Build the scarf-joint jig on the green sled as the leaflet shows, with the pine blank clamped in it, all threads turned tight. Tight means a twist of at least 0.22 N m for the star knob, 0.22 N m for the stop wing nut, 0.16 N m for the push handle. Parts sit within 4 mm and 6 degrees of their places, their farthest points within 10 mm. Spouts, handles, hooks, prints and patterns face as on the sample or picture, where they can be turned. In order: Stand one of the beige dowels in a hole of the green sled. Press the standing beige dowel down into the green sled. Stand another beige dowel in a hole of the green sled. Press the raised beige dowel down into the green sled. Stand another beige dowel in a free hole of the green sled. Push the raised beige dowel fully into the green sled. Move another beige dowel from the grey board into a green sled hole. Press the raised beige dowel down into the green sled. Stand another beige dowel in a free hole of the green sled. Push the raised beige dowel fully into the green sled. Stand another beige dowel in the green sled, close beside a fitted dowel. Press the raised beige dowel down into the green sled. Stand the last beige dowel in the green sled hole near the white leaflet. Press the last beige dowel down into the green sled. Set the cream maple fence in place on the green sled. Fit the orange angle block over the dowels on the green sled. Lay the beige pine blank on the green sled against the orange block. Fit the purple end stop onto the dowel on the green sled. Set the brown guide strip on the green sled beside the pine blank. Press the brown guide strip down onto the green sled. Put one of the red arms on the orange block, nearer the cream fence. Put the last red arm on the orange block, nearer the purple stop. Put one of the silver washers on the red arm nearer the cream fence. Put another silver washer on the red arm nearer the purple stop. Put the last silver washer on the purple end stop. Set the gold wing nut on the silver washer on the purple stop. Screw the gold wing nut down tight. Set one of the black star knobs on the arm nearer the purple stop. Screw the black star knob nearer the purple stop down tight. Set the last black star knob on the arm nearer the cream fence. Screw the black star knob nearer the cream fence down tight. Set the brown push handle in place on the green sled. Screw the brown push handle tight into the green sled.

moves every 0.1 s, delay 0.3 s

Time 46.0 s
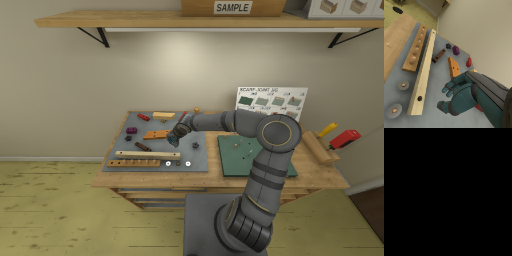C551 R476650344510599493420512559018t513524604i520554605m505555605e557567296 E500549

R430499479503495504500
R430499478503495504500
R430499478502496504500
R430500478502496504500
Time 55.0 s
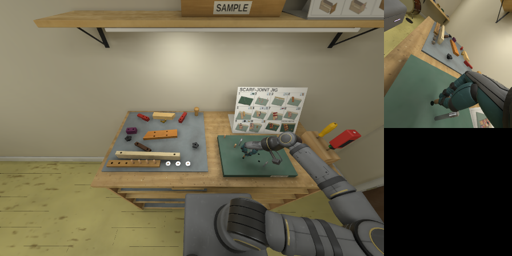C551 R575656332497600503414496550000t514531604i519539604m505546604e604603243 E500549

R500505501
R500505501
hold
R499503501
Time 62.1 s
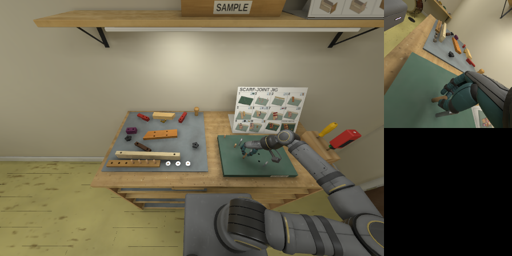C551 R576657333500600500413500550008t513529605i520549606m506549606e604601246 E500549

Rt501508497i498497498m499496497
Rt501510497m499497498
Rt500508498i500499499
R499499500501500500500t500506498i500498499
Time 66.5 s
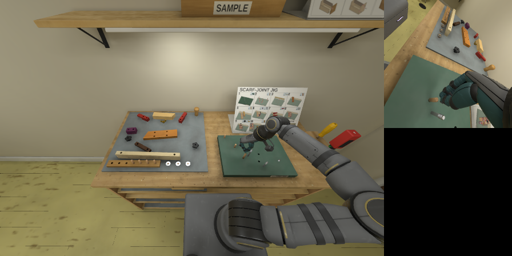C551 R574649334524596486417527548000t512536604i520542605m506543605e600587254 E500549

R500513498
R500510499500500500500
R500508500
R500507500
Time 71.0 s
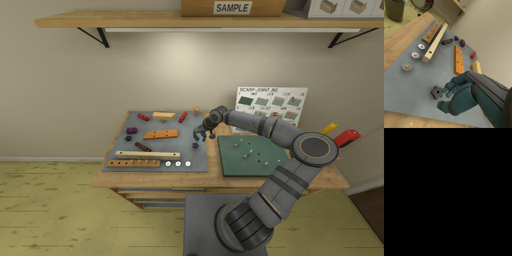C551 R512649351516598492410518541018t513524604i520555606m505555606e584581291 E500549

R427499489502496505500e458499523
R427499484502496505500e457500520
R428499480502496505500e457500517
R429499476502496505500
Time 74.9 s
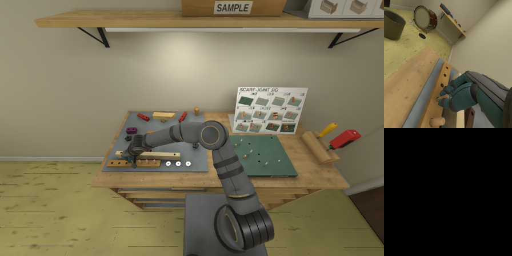C551 R423663326500600500404500527004t513529605i520545606m505546606e520586310 E500549

R501498500
R502490500t501507498i499496499
R503478501m500495498
R509462505e517490500
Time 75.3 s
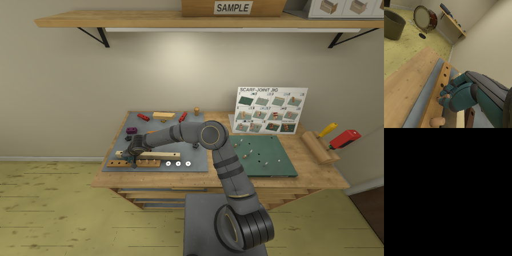C551 R423663326500600500404500527002t513532604i520545605m505546605e520586310 E500549

R517450510i498494498
R533453518500502500500
R547463526500504500500
R558479532500508500500
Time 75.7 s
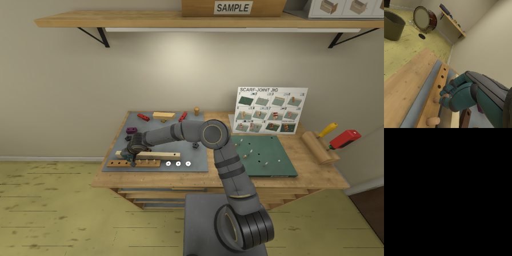C551 R423658327500600500404500527001t513532604i521545606m505545605e522584309 E500549

R563490536500511500500
R565497537500515500500e545486490
R566499537499517499500
R566500536499518499500
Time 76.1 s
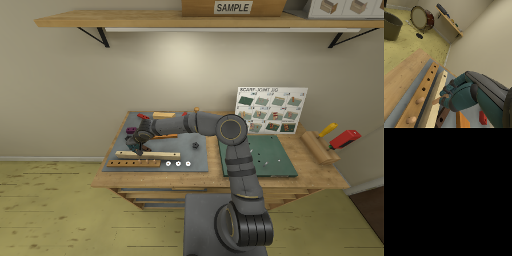C551 R435645333500600500405499530001t513532604i521545606m505545605e535579309 E500549

R566500536499519499500
R567500535500519500500
R567499533500519500500
R569500530500519500500t500508497e531490480
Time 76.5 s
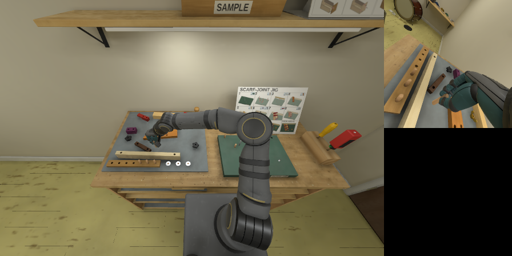C551 R456644345500600500411500546001t513532604i521545606m505545605e549574305 E500549

R570499528500519499500
R571500524500519499500
R572500521500518499500
R573500517500518500500
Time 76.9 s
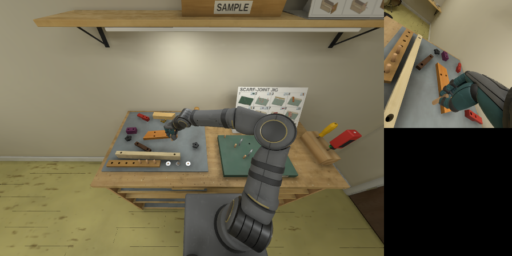C551 R476644356499600500423500563001t513532604i521545606m505545605e559570298 E500549

R574500514500519500500
R574500511500519500500e521494472
R574500507500519499500e519495471
R575500503500519499500
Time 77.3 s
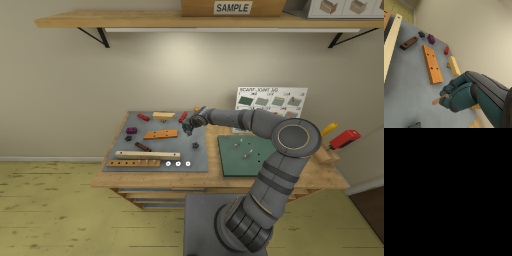C551 R499645363500600500437500578001t513532604i521545606m505545605e567568291 E500549

R575499500500519499500
R575500497500519500500
R574500494500519500500
R574500491499518500500
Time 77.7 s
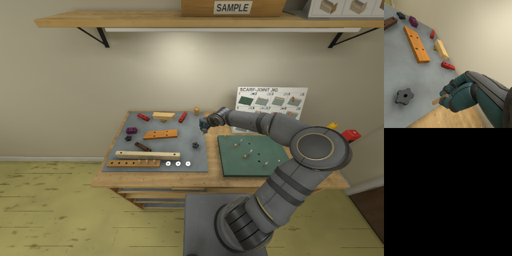C551 R522645365500600500454500589001t513532604i521545606m505545605e573566282 E500549

R574500490499518500500
R574500489499518499500e511501473
R574500489500518499500e512503475
R574501488500515499500e515507477
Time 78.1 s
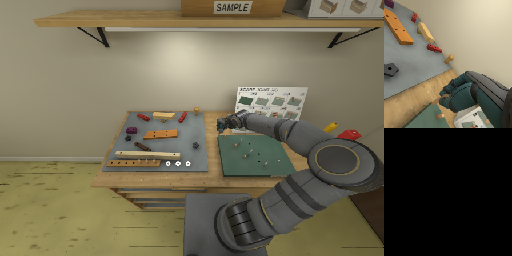C551 R546645364499600500474500596001t513532604i521545606m505545605e577564272 E500549

R573503489500512500500e519511479
R568510490500508500500e522517484
R559517491500505500500e523520489
R541521494e519517495
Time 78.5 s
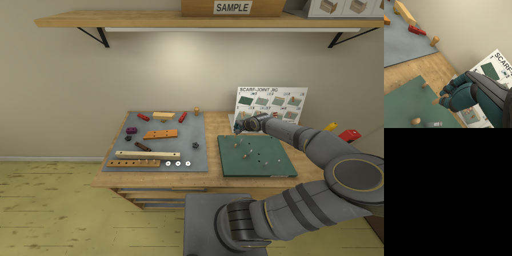C551 R569645360500600500493500600001t513532604i521545606m505545605e581565264 E500549

R523521496e512511501
R509515499e505505503
Re501502503
hold
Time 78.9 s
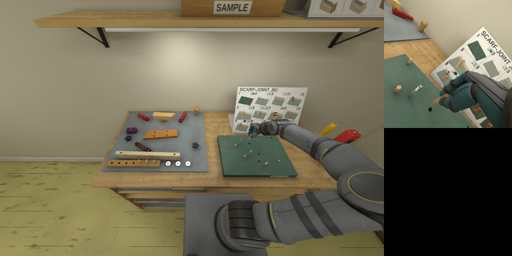C551 R589649357499600500500500600001t513532604i521545606m505545605e588571259 E500549

hold
hold
hold
R499500500
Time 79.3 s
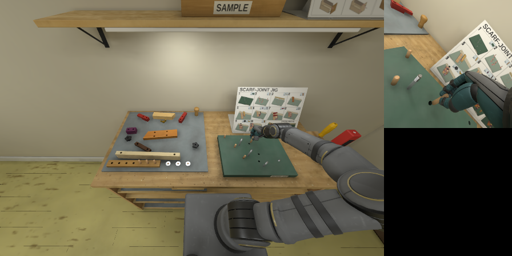C551 R591653357500600500500500600001t513532604i521545606m505545605e589572260 E500549

R498500501
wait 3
R500500500
hold
hold
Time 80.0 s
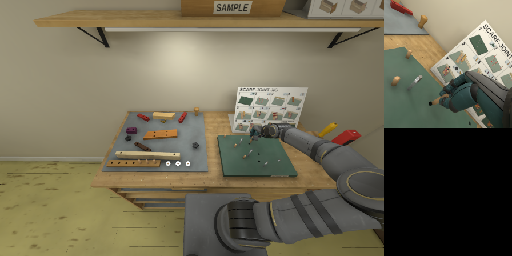C551 R590653357500600500500500600001t513532604i521545606m505545605e589572260 E500549

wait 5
R501504501501501502500
R502508501502501504500
R502511501502500505500
R502512500
R501510500
R500508500500500500500
R499506501
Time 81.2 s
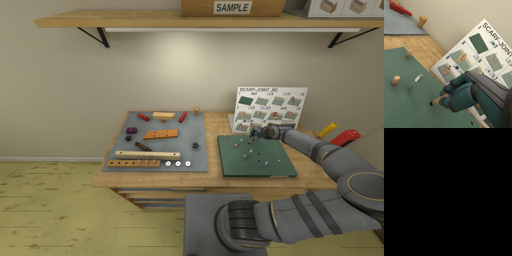C551 R591654357497600501501499600001t513532604i521545606m505545605e591574260 E500549

R499505501
R500505501
R500506500
hold
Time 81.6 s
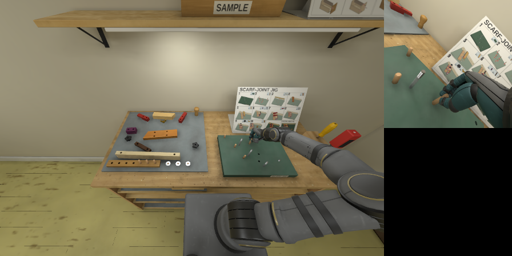C551 R591657357495600502500498600001t513532604i521545606m505545605e592575260 E500549

R500504500
hold
hold
hold
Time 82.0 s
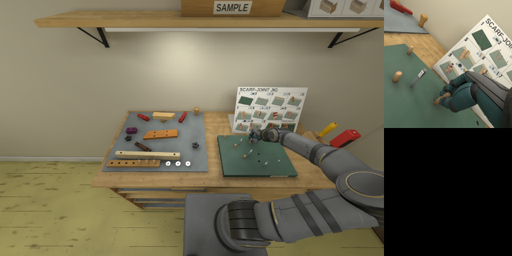C551 R591659357495600502500498600000t513532604i521545606m505545605e592575261 E500549

hold
Rt501506498i498495498m500498498
R500499501t500501499i499501499m500502499
R500498501t500495500i500506499m500507500
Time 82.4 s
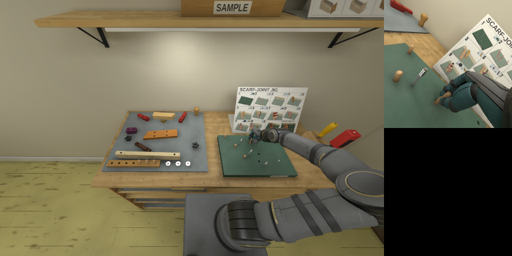C551 R591659357495600502500498600000t513532604i521545606m505545605e592575261 E500549

R500496501t500493501i500508500m500508501
R500488500t500493501i500507500m500507501
R500480500499500500500t500496501
R500475501494500499500i500501500m500501500e498497497
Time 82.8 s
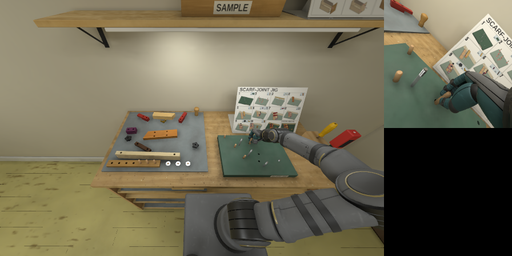C551 R591659357495600502500498600004t513531604i520547605m505547604e592575261 E500549

R500475503488500498500
R500479505482500497500
R500485507479500497500
R500492508480500497500
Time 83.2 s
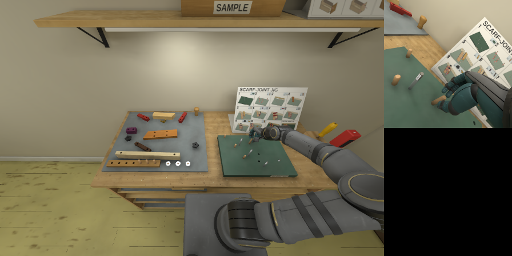C551 R591654357496600501500499600017t513524605i520554605m505554605e591574260 E500549

R500497508484500498500
hold
hold
hold
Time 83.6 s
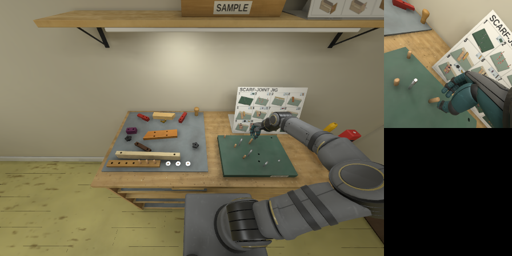C551 R591649358498598480501520598017t513524605i520554605m505554605e590574267 E500549

hold
hold
Rt500506500i500495500m500495500
hold
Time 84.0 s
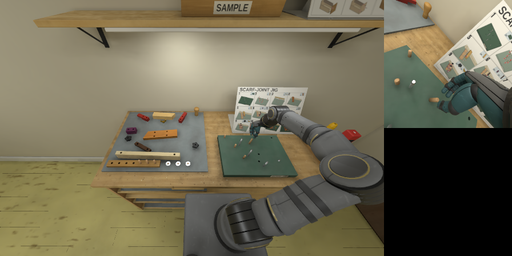C551 R591649359499596472501528596017t513524605i520554605m505554605e589575271 E500549

Rt500506500i500494500m500495500
Rt500506500i500494500m500495500
Rt500506500i500494500m500495500
Rt500506500i499494500m500495500
Rt500503499i499497499m500498499
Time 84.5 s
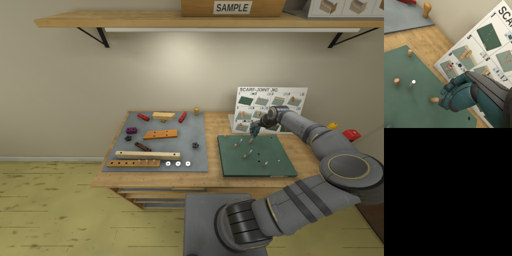C551 R591649359499596473501527596006t513530605i520548606m505549605e589575271 E500549

Rt501507497i499495498m500496498
Rt501512495i498493497m499494497
Rt501511496i499494498
Rt500504500i499497500m500498500
Rt501503499m500499500
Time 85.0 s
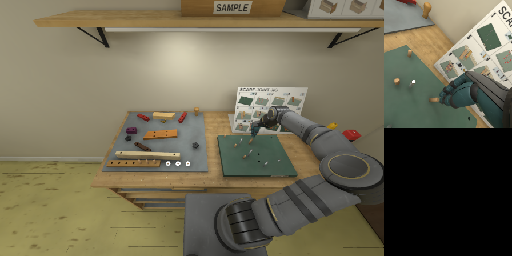C551 R591649359499596473501527596000t513536604i520542605m506544605e589575271 E500549

R500501500
R500506499t501503499i499498499
R499512498499499500500t500505499m500498499
R499514498
R499513499
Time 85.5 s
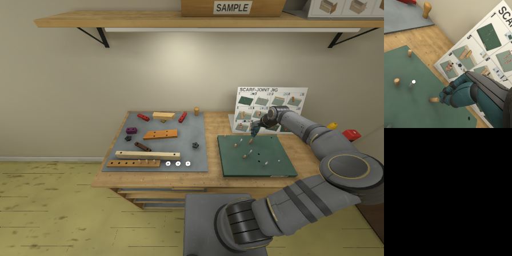C551 R591649359499596473501527596000t513536604i520542606m505543605e589575271 E500549

R500510499500500500500t501504498
R500508500
R499507500
R499507500
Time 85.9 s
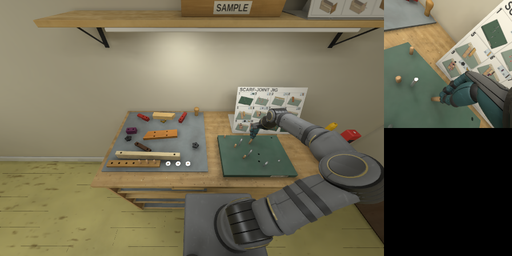C551 R591653358500596472500528596000t512536605i520543605m505543605e590575272 E500549

R499509499t501507498i499496499m500499500
R499511499t501512496i499494498m500498500
R499514499t501515494i498493497m500497499
R500515499i498493497
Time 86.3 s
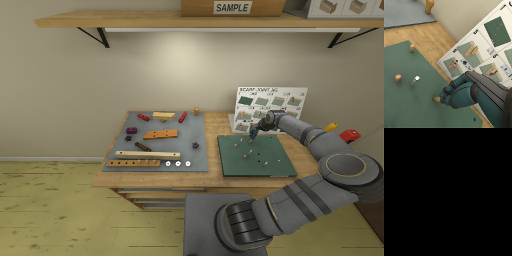C551 R591655358500596472500528596000t513535604i520542605m505540603e590576272 E500549

R500518499
R500519500
R500520500
R500520499
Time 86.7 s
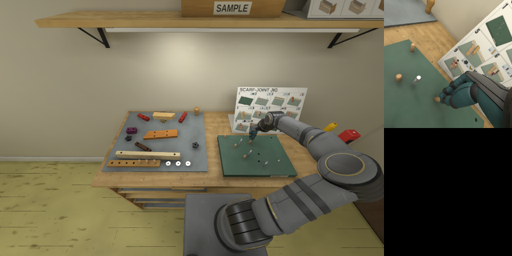C551 R591656358500596472500528596000t513536604i520540605m505539603e590576273 E500549

R500518499
R500516498
R500516498499500500500
hold
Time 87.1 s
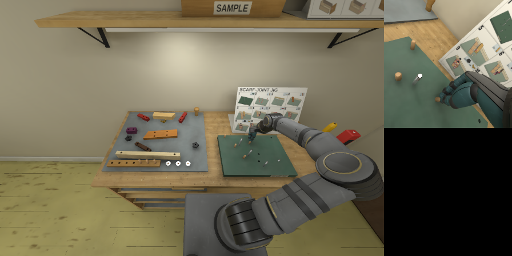C551 R591659359500596473500527596000t513536604i520540605m505538602e591577274 E500549

hold
hold
R501511498t501513496i499496499m500501501
R501507498t501504498i500503500m500507502e504503497
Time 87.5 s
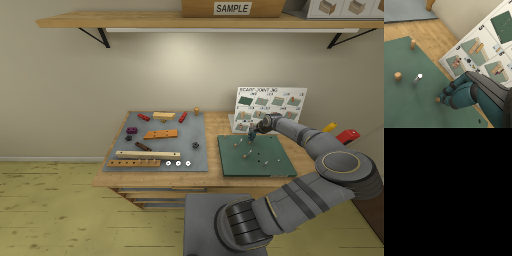C550 R591659359501596473501527596000t513535604i520540605m505538602e591577275 E500549

R501503498t500493500i501511501m501514503
R501499499t500488500i501515501m501516503
R500496499t500486501i501511500m500515504
R499491499t499487501i499506500
R498483500t500494501
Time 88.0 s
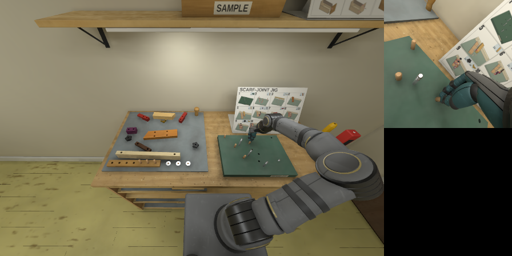C551 R591659358501596472501528596000t513536604i520543605m505541602e591577274 E500549

R495476501t500499500i499501500m500501500
R480469502500499500500t500502500m500499500
R462467502500498500500m500499500
R444474503501495500500e481481500
